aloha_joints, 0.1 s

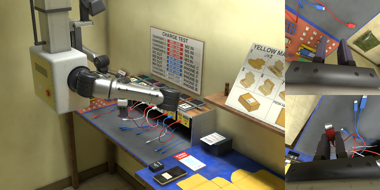R joints 76 39 -97 140 -109 88 -36, 299 -119 964, 0 1 -100, 65 76 1, 15. L joints 88 56 -102 134 -101 81 17, 367 219 992, 1 0 -100, -88 -47 -1, 27. Torso joints 377. Camera -680 -1661 1854, 54 75 -39, 81 -58 0
[1.543, 0.975, -1.785, 2.341, -1.755, 1.414, 0.297, 0.29, 1.332, 0.672, -1.701, 2.452, -1.909, 1.536, -0.635, 0.16, 0.377]

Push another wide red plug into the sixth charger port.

[1.519, 0.966, -1.848, 2.452, -1.838, 1.395, -0.051, 0.29, 1.294, 0.698, -1.641, 2.458, -1.894, 1.582, -0.196, 0.00, 0.378]
